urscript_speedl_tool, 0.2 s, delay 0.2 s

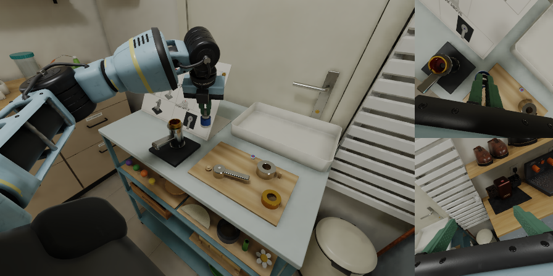R 513 -7 -160, 65 35 67, 68 14 -72, 110. L -6 289 516, 4 94 34, 99 0 -11, 8. Base. Head 37 38. Camera 463, 0 61 79, 100 0 0

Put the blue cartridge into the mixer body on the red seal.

speedl(in_tool([0.000, 0.000, 0.000, 0.00, 0.00, 0.00]), a=5) # right
rq_move(0) # right
speedl(in_tool([0.000, -0.151, -0.041, -0.25, 0.02, 0.67]), a=5) # left
rq_move(254) # left
set_base([0.000, 0.000, 0.00])
set_head([0.00, 0.00])
